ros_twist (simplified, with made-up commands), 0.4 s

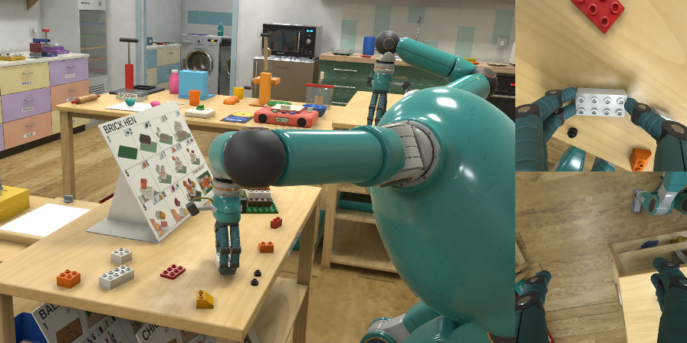R 248 -462 944, 0 1 -100, 0 100 1, 126, tips 0 -75 146, 12 74 147, -12 74 147. L 409 274 743, 1 0 -100, 61 -79 1, 58, tips 0 37 145, 12 -38 146, -12 -37 146. Base. Camera -54 1261 1251, 36 -89 -28, -92 -39 5

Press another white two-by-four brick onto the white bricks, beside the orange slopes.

right_twist: {linear: {x: 0.000, y: 0.000, z: 0.000}, angular: {x: 0.00, y: 0.00, z: 0.00}}
right_gripper: {position: 0.126}
right_thumb: {thumb_x: 0.000, thumb_y: 0.000, thumb_z: 0.000}
right_index: {index_x: 0.000, index_y: 0.000, index_z: 0.000}
right_middle: {middle_x: 0.000, middle_y: 0.000, middle_z: 0.000}
left_twist: {linear: {x: 0.002, y: -0.011, z: 0.065}, angular: {x: 0.00, y: 0.00, z: 0.02}}
left_gripper: {position: 0.043}
left_thumb: {thumb_x: 0.000, thumb_y: 0.000, thumb_z: 0.000}
left_index: {index_x: 0.000, index_y: 0.000, index_z: 0.000}
left_middle: {middle_x: 0.000, middle_y: 0.000, middle_z: 0.000}
cmd_vel: {linear: {x: 0.000, y: 0.000}, angular: {z: 0.000}}
